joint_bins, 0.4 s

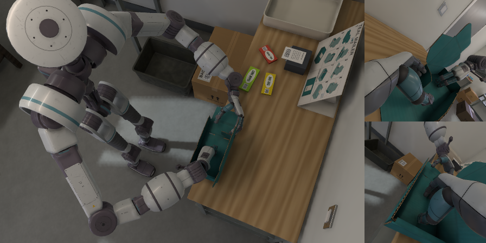R joints 49 39 -68 99 73 -51 -47, 563 -32 804, 13 1 -99, -1 100 1, 61, tips 22 16 154, 30 96 154, 6 98 154. L joints 25 43 -40 79 135 -49 -23, 575 162 831, -31 -91 -28, -95 32 0, 76, tips 21 -10 153, 29 -108 154, 5 -106 154. Torso joints 563. Base. Camera 783 -402 2535, -23 28 -93, 91 39 -11

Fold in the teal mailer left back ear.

128 128 128 128 127 128 129 123 128 129 128 128 129 129 128 128 128 125 130 125 138 128 139 131 162 128 128 128 128 128 128 128 128 128 128 128 128 128
